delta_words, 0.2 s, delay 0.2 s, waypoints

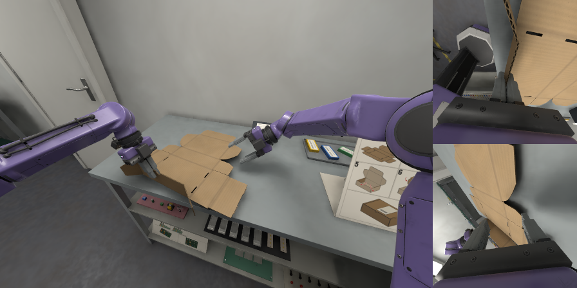R 83 371 436, -77 63 5, 58 74 -35, 70. L -219 384 342, 33 93 -16, 50 -2 87, 7. Base. Camera 455, 0 60 80, 100 0 0

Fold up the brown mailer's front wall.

R right 0 L right 1 up 17 away 2 tipnear 3 ccw 4 tipright 2 close 6 B500500500
